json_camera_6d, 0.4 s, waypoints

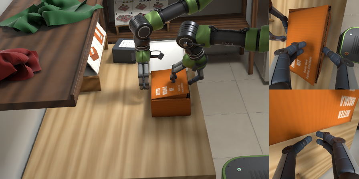R 39 -16 1656, 5 100 3, -7 3 -100, 11, tips 0 -15 145, 12 13 147, -12 13 147. L 187 -37 1602, -29 60 75, 96 23 19, 47, tips 0 31 145, 12 -30 146, -12 -37 147. Base. Camera 912, -8 -85 -52
{"right": {"position": [0.039, -0.016, 1.656], "rotation": [0.996, -0.052, -0.072, -0.070, 0.033, -0.997], "gripper": 0.011, "thumb": [0.000, -0.015, 0.145], "index": [0.012, 0.013, 0.147], "middle": [-0.012, 0.013, 0.147]}, "left": {"position": [0.187, -0.037, 1.602], "rotation": [0.060, -0.767, 0.638, 0.955, 0.229, 0.186], "gripper": 0.047, "thumb": [0.000, 0.031, 0.145], "index": [0.012, -0.030, 0.146], "middle": [-0.012, -0.037, 0.147]}, "base": [0.000, 0.000, 0.000]}

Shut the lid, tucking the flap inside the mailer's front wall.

{"right": {"position": [0.040, -0.016, 1.655], "rotation": [0.996, -0.050, -0.072, -0.071, 0.034, -0.997], "gripper": 0.011, "thumb": [0.000, -0.015, 0.145], "index": [0.012, 0.013, 0.147], "middle": [-0.012, 0.013, 0.147]}, "left": {"position": [0.192, -0.022, 1.611], "rotation": [0.065, -0.769, 0.636, 0.951, 0.240, 0.193], "gripper": 0.049, "thumb": [0.000, 0.034, 0.146], "index": [0.012, -0.033, 0.147], "middle": [-0.012, -0.030, 0.147]}, "base": [0.000, 0.000, 0.000]}
